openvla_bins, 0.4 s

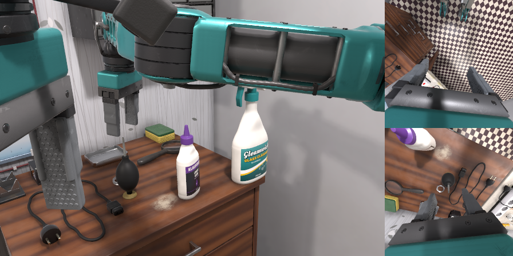R -153 -8 715, -4 92 38, -36 34 -87, 62. L -105 69 203, 4 93 36, -11 36 -93, 94. Camera 426, -4 -93 -36

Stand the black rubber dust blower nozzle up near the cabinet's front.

128 144 135 128 128 128 168 128 128 128 128 128 128 255
